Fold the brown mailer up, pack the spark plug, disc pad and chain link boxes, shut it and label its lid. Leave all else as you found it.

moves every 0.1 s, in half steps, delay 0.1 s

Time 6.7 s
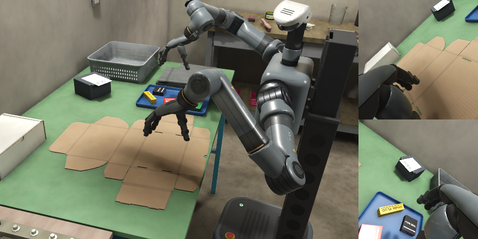C529 R502628600500600500407500537096t517487622i529606624m506607625r482607621e570598667 L499641485500600500592500461096t517513622i529394623m506393625r482393621e583652450

hold
R500496500 L500496500
R500486500e500488500 L500486500e500488500
R500474500e500474500 L500474500e502474500
R502464500e500462500 L502462500e500462500
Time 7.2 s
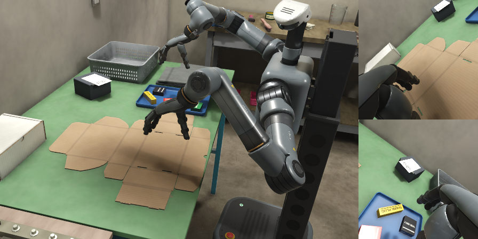C529 R502625600500600500407500537096t517487622i529606624m506607625r482607621e570597667 L499639485500600500592500461096t517513622i529394623m506393625r482393621e583651450

R502454500e500458500 L502454500e498458500
R500448502e500454498 L500448500e494454500
R500454500e500456500 L500454500e498456500
R500458500e500456500 L500458500e500456500
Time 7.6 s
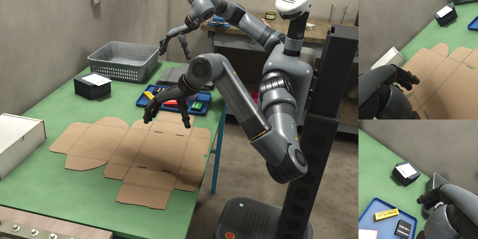C529 R502615600500600500407500537096t517487622i529606624m506607625r482607621e570587666 L499629485500600500592500461096t517513622i529394623m506393625r482393621e582642450

R500458500e500456500 L500458500e500456500
R500454500e500456500 L500454500e500456500
R500456500e500456500 L500456502e500456500
R500456500e500456500 L500456502e500456500
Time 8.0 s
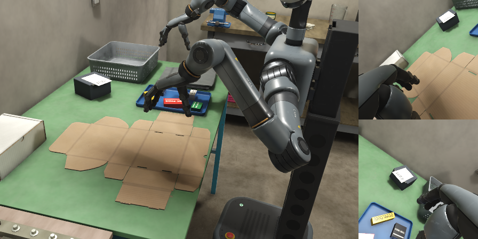C529 R502605600500600500407500537096t517487622i529606624m506607625r482607621e570578666 L499619485500600500592500461096t517513622i529394623m506393625r482393621e582632450

R502456500e500456500 L500456500e500456500
R502458500e500458500 L502458500e502458500
R500458500e500458500 L502458500e502458500
R500458502e500458500 L500458500e500458500
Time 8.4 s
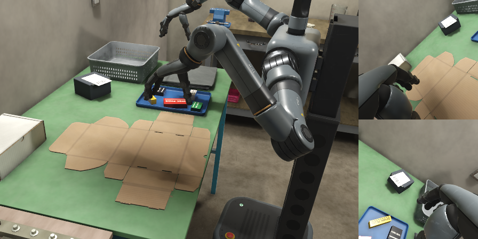C529 R502596600500600500407500537096t517487622i529606624m506607625r482607621e570568666 L499609485500600500592500461096t517513622i529394623m506393625r482393621e582622450

R500462500e500460500 L500462500e502460500
R500470500e500464502 L500470500e506466500
R500482500e500474502 L500482500e506476502
hold
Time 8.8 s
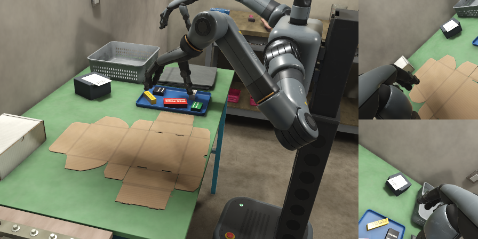C529 R502588600500600500407500537096t517487622i529606624m506607625r482607621e570558667 L499602485500600500592500461096t517513622i529394623m506393625r482393621e583612450

L500498500
hold
hold
hold
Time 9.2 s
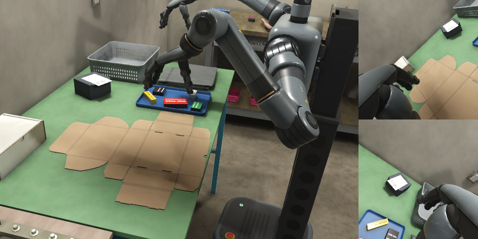C529 R502588600500600500407500537096t517487622i529606623m506607625r482607621e570558667 L499602485500600500592500461096t517513622i529394623m506393625r482393621e583612450

B500500499
B500500494
B499500486
B498500476
R502498504 L500498504 B498500467
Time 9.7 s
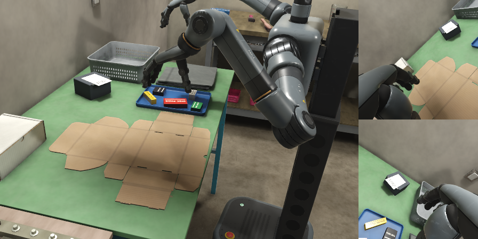C529 R503588604500600500409500540096t517487622i529606623m506607625r482607621e574558668 L496602490500600500591500458096t517513622i529394623m506393625r482393621e579612452

B498500459
B497500452
L500500502 B497500445
R502500500 B496500439
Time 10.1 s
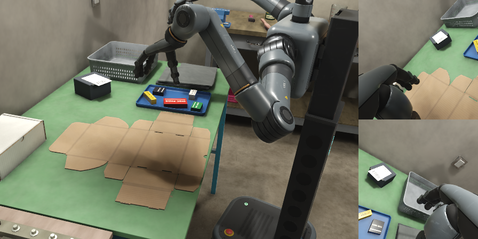C529 R510588618500600500414500551096t517487622i529606624m506607625r482607621e585558672 L489602505500600500585500447096t517513622i529394623m506393625r482393621e569612456

B496500434
B496500429
R502498502 B495500425
L500500502 B495500421
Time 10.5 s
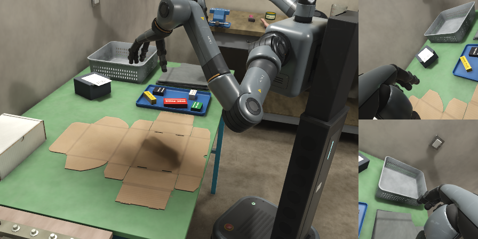C529 R528588642500600500428500570096t517487622i529606623m506607625r482607621e616558677 L480602537500600500570500429096t517513622i529394623m506393625r482393621e545612472

B495500419
B495500418
B495500418
B495500419
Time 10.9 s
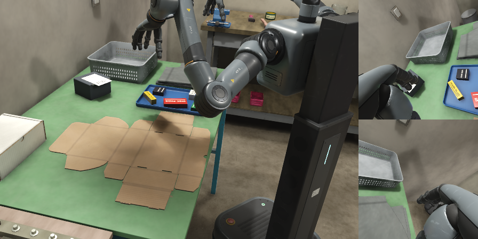C529 R551588662500600500448500585096t517487622i529606624m506607625r482607621e646558674 L480602572500600500551500414096t517513622i529394623m506393625r482393621e527612493

B495500421
B495500424
B496500428
B496500433
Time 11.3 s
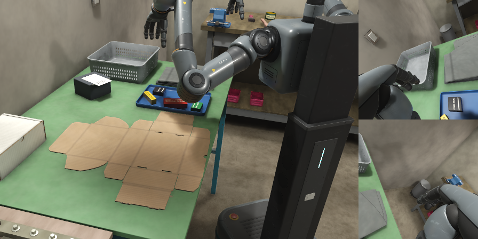C529 R575588674500600500466500594096t517487622i529606623m506607625r482607621e667558668 L486602601500600500532500405096t517513622i529394623m506393625r482393621e517612511

B496500438
B496500444
L500498498 B497500452
R498500498 B497500460
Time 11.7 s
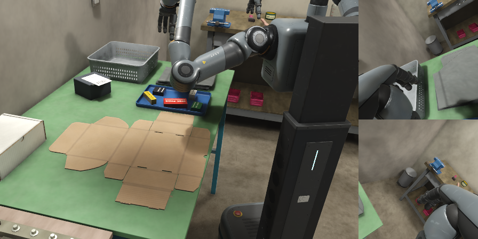C529 R597588680500600500484500599096t517487622i529606624m506607625r482607621e687558657 L497602624500600500514500401096t517513622i529394623m506393625r482393621e510612531

L498500498 B498500468
B498500476
B499500484
R498500500 L498500498
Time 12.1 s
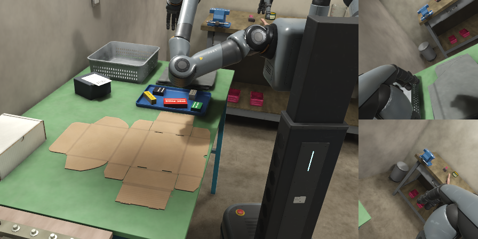C529 R608588681500600500493500600096t517487622i529606623m506607625r482607621e697558649 L503601635500600500505500400096t517513622i529394623m506393625r482393621e508612543

B496500499
R498500500 B486500501
B474500500
B464500499
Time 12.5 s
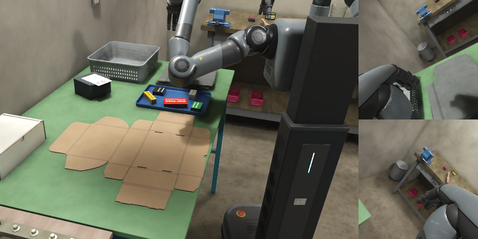C529 R608589677500600500494500600096t517487622i529606623m506607625r482607621e698558642 L503602631500600499504499400096t517513622i529394623m506393625r482393621e508612538

B455500498
B447500498
B441500498
B437500498
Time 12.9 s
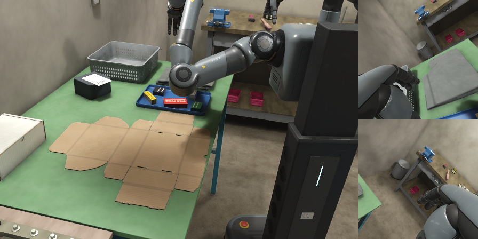C529 R610588653500600500494500600096t517487622i529606623m506607625r482607621e699558620 L505602608500600500504500400096t517513622i529394623m506393625r482393621e509612516

B435500498
B435500498
B438501498
B442501499
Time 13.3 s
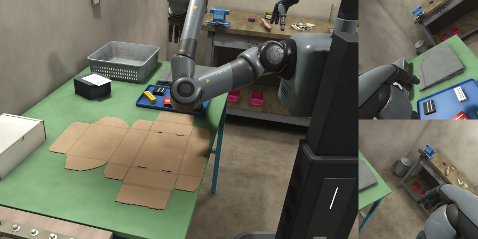C529 R612588624500600500495500600096t517487622i529606623m506607625r482607621e701558591 L507601579500600500504500400096t517513622i529394623m506393625r482393621e511612488

B449500500
B457500502
B466500501
B476500500
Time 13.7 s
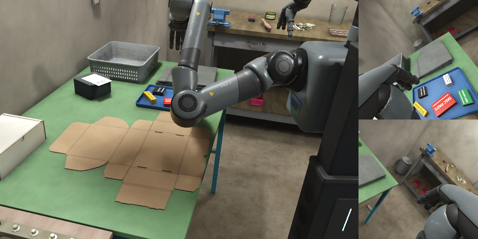C529 R613587604500600501495499600096t517487622i529606623m506607625r482607621e702558571 L508601559500600500504500400096t517513622i529394623m506393625r482393621e511612468

B487500500
B496500502
B500500507
B500500515
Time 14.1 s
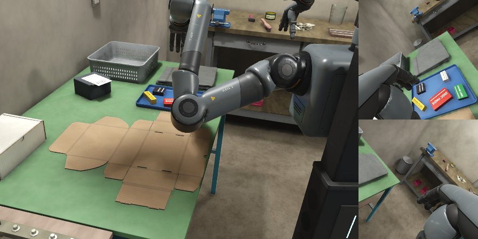C529 R613588602500600500494500600096t517487622i529606623m506607625r482607621e702558568 L508601556500600500504500400096t517513622i529394623m506393625r482393621e512612464

B499500525
L499498492 B499500533
R496496494 B498500539
B497500544
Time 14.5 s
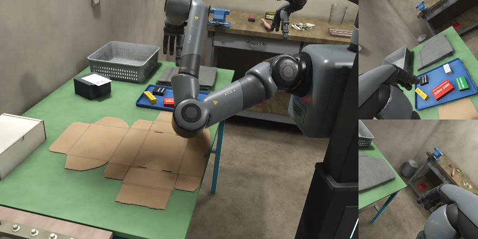C529 R603588599500600500487500599096t517487622i529606623m506607625r482607621e696558572 L502601545500600500512500401096t517513622i529394623m506393625r482393621e513612457

B497500550
R500500500 L500500498 B498500556
B497500562
L498500498 B497500567
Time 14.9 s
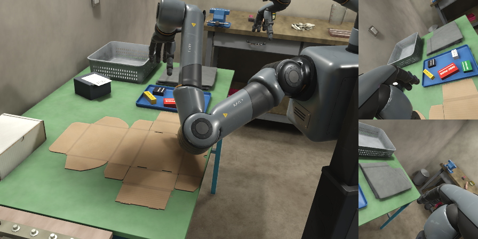C529 R584588592500600500471500596096t517487622i529606623m506607625r482607621e681558579 L493601523500600500527500404096t517513622i529394623m506393625r482393621e517612438

B496500572
B496500575
B496500578
B496500581
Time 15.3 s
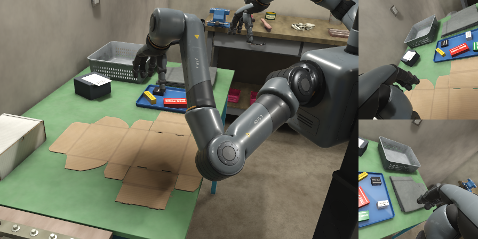C529 R557588574500600500448500586096t517487622i529606623m506607625r482607621e652558587 L486602485500600500550500414096t517513622i529394623m506393625r482393621e533612406

R500500500 B496500583
B496500583
B496500583
B496500582
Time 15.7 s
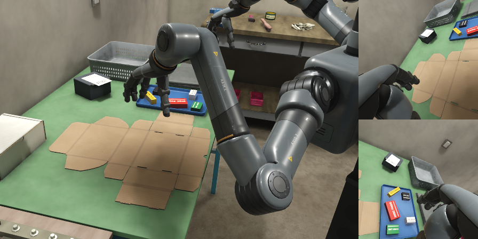C529 R538588554500600500431500572096t517487622i529606623m506607625r482607621e631558587 L488602451500600500568500427096t517513622i529394623m506393625r482393621e548612387

B496500581
B496500579
B496500576
B496500573
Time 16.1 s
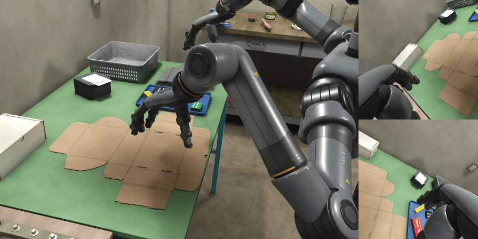C529 R522588527500600500415500553096t517487622i529606623m506607625r482607621e604558582 L499602415500600500584500446096t517513622i529394623m506393625r482393621e573612368

B496500568
B497500563
B497500558
B497500552
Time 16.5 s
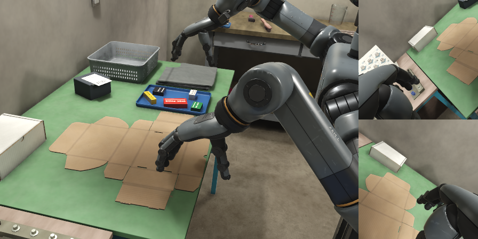C529 R515588502500600500406500535096t517487622i529606623m506607625r482607621e583558572 L515601388500600500593500464096t517513622i529394623m506393625r482393621e598612356

B497500546
R502500502 B498500539
B498500531
L498500504 B499500523
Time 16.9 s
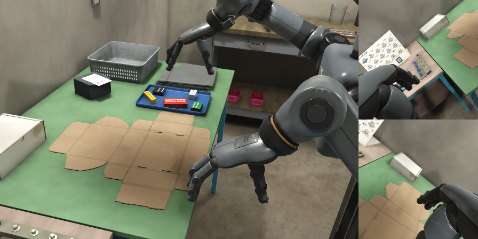C529 R513588484500600500402500521096t517487622i529606623m506607625r482607621e568558562 L529602370500600500597500478096t517513622i529394623m506393625r482393621e619613351

R500500504 B499500516
L498498504 B500500509
hold
R500500502
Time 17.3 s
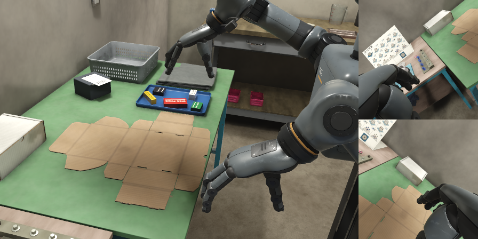C529 R512588480500600500402500517096t517487622i529606623m506607625r482607621e565558559 L533601367500600500598500481096t517513622i529394623m506393625r482393621e622612350

hold
hold
hold
hold
R500500498498500500500
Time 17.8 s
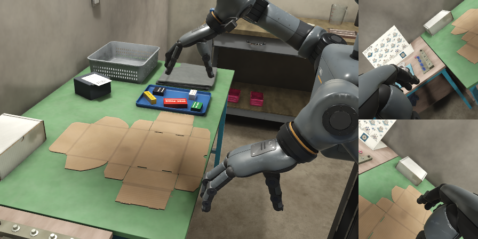C529 R512588480500600500402500518096t517487622i529606623m506607625r482607621e566558560 L532601368500600500598500481096t517513622i529394623m506393625r482393621e622612350

R502504494494500498500
R507508486488500495500e500504504
R512510477480498493500e502504506
R516510469473500488500e501508508
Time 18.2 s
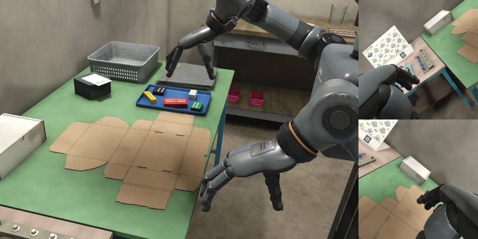C529 R514589477503600491402505517096t517487622i529606623m506607625r482607621e566559561 L532601368500600500598500481096t517513622i529394623m506393625r482393621e622612351

R521510461467500486500e501514510
R525508454459502481500e501516512
R530504446452506477500e503518516
R532494442444508472500e503522518
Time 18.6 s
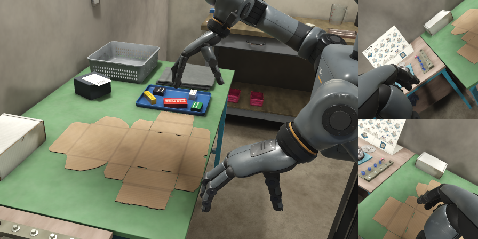C529 R520591466517591462404524515096t517487622i529606623m506607625r482607621e566562563 L532601368500600500598500481096t517513622i529394623m506393625r482393621e622612350

R534482442438512466500e505524520
R532466442433518459500e506524523
R526452446427522453500e506528523
R515436453424528444500e508530525
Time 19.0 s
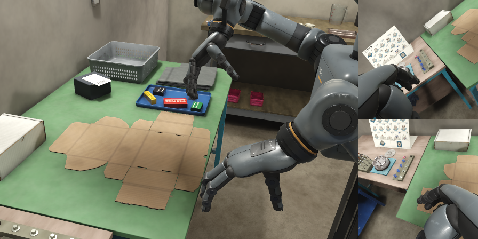C529 R528582451532553422418557505096t517487622i529606623m506607625r482607621e567567567 L532601368500600500598500481096t517513622i529394623m506393625r482393621e622612350

R500422466420534436500e510532527
R479412484419538428500e512534529
R453408507415542420500e512534525
R428414531414548414500e516534527
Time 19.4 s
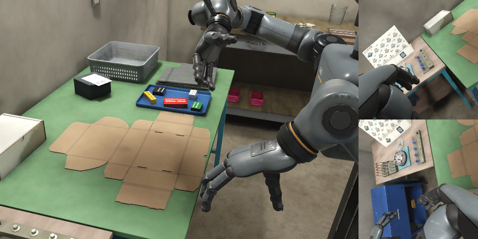C529 R525564446520492402451586483096t517487622i529606623m506607625r482607621e568572571 L532601368500600500598500481096t517513622i529394623m506393625r482393621e622612350

R402430557416552408500e518538529
R382454584415554400500e518536525
R366488609415556396500e520540527
R359530628415560394500e522538526 Le500498500
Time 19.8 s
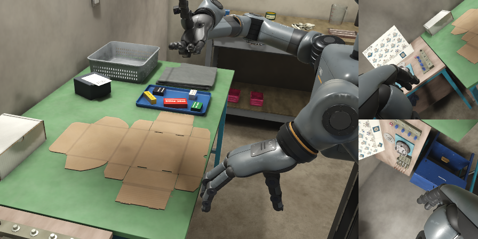C529 R500549461457443429499578438096t517487622i529606623m506607625r482607621e572579577 L532601368500600500598500481096t517513622i529394623m506393625r482393621e622612350

R363572645417562392500
R381612654421564392500
R404640660427566399500e525534522
R433660656435566403500e525532520
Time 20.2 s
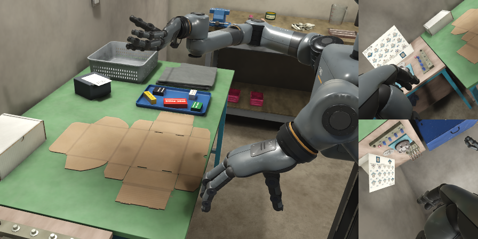C529 R469568495402480492503523403096t517487622i529606623m506607625r482607621e577585582 L532601368500600500598500481096t517513622i529394623m506393625r482393621e622612350

R462666646442564410500e525526518
R489660632452558416500e517516513
R508646617461552425500e515514511
R519626600467544433500e513512509
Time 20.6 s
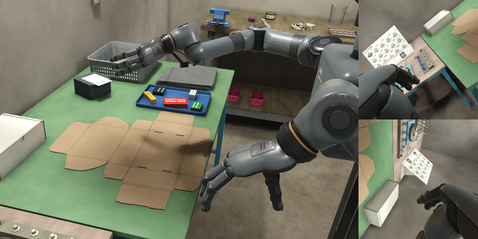C529 R463610530423555531459494409096t517487622i529606623m506607625r482607621e583592587 L532601368500600500598500481096t517513622i529394623m506393625r482393621e622612350

R526606584470534442500e510508507
R531586568474524448500e512508507
R532568554475518454500e510510505
R531552542475512460500
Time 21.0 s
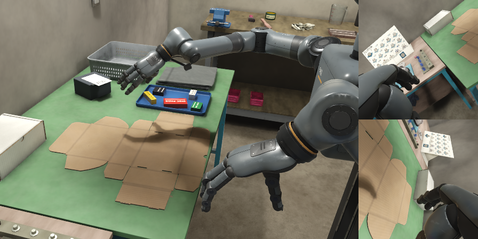C529 R470629544454584530441496420096t517487622i529606623m506607625r482607621e585594588 L532601368500600500598500481096t517513622i529394623m506393625r482393621e622612350

R528540532474508466500
R527530522476504472500
R527524514476502476500
R523516510477502480500
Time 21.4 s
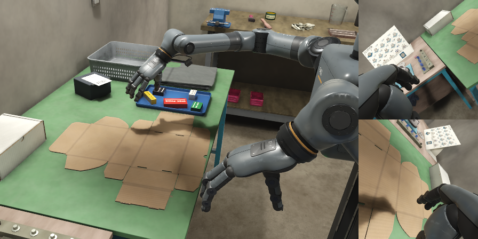C529 R478639550480597512436496423096t517487622i529606623m506607625r482607621e587595589 L532601368500600500598500481096t517513622i529394623m506393625r482393621e622612350

R520510505479500484500
R518506503481498487500
R516504501483498489500
R512500499486498493500
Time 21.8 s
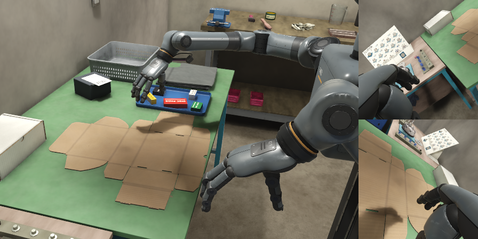C529 R482640551489599499436493424096t517487622i529606623m506607625r482607621e587596589 L532601368500600500598500481096t517513622i529394623m506393625r482393621e622612350

R508500499490500495500e502496502
R506500500494500496500e502492502
R502498500496500498500
hold
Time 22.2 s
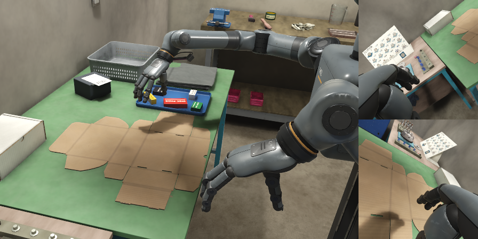C529 R483640550493599492436489424096t517487622i529606623m506607625r482607621e588596590 L532601368500600500598500481096t517513622i529394623m506393625r482393621e622612350

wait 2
L500500502
L496502504502502500500
L487506509504506500500
L479512517506508500500e482512503
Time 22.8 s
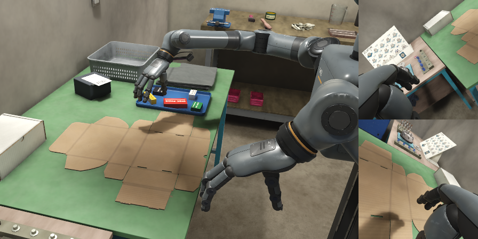C529 R483640550493599492436489424096t517487622i529606623m506607625r482607621e588596590 L532602368500600501598500480096t517513622i529394623m506393625r482393621e621612350

L472516524508512501500e474518504
L466518530512516501500e474514502
L459522537514518501500e466516504
L455524547514520503500e460518505
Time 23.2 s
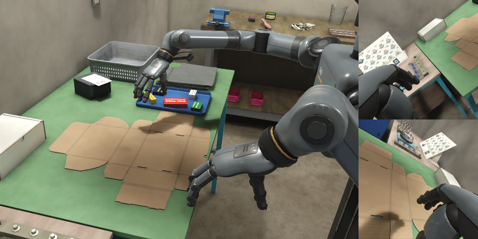C529 R483641550493599492436489424096t517487622i529606623m506607625r482607621e588596590 L525605374500600509595502470096t517513622i529394623m506393625r482393621e614615351

L450524557514522503500e455516507
L445524564516524503500e449516508
L443526574518526503500e443516512
L442526582518528503500e439514514
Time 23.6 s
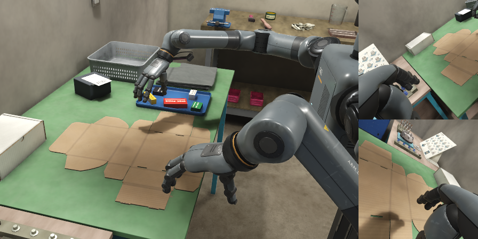C529 R483640550493599492436489424096t517487622i529606623m506607625r482607621e588596590 L515610386501598518590507456096t517513622i529394623m506393625r482393621e606618352

L441526590516530505500e437510516
L443526598514530505500e432506519
L446524604514530503500e430502521
L450524609512528503500e430498523
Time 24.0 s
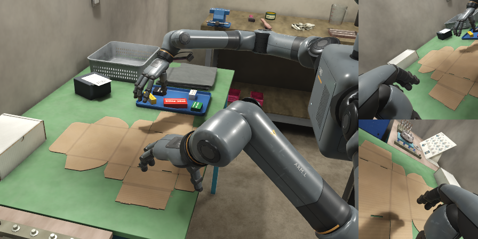C529 R483640550493599492436489424096t517487622i529606623m506607625r482607621e588595590 L501617409505595530575516436096t517513622i529394623m506393625r482393621e588619357

L454524609510528505500e432492525
L458524607508526505500e434486525
R502500500 L464526606506524504500e434482527
L469526600504524506500e438478528
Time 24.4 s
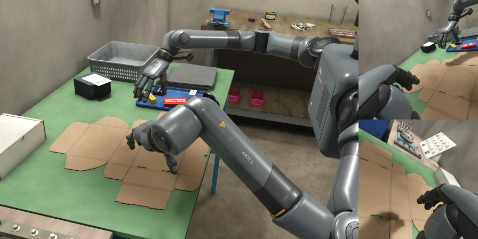C529 R483640550493599492436489424096t517487622i529606623m506607625r482607621e588595590 L492621430510594534562521424096t517513622i529394623m506393625r482393621e576617361

L471526594500522506500e442472528
L472528584498518506500e446466528
L473530572495514508500e452464527
L476530562495512508500e456460525
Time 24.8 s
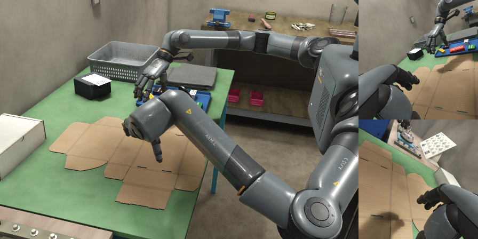C529 R483640550493599492436489424096t517487622i529606623m506607625r482607621e588595590 L485628452512594531547522414096t517513622i529394623m506393625r482393621e559609369

L476528550493512508500e460460525
L473526538491510509500e466462524
R500500500 L474524530489506511500e470462522
L473522520489504511500e475458518
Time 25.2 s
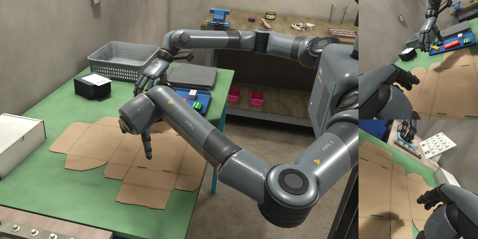C529 R483640550493599492436489424096t517487622i529606623m506607625r482607621e588595590 L480634461510596525539519410096t517513622i529394623m506393625r482393621e553602373

L473518510491504509500e479460517
L474514502491502509500e483464515
L474510498491500509500e487470513
L478508496491500509500e489474511
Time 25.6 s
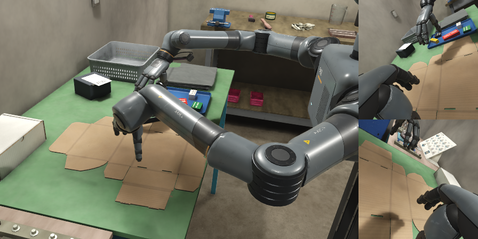C529 R483640550493599492436489424096t517487622i529606623m506607625r482607621e588595590 L473639463503599516535514407096t517513622i529394623m506393625r482393621e547592378

L482508495491500507500e489476511
L484504493494500506500e491480509
Re498498500 L486502495496500506500e496486504
L492502497e500492500
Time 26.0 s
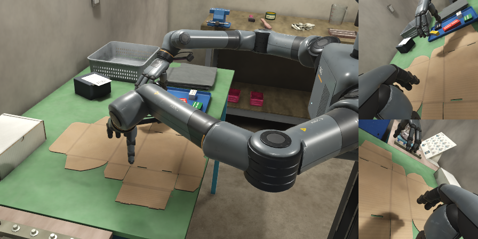C529 R483640550493599492436489424096t517487622i529606623m506607625r482607621e588595590 L469640462498599511534511407096t517513622i529394623m506393625r482393621e546588380

Le500498500
hold
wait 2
Lm500508500r500502501
Lm500530495r502525501
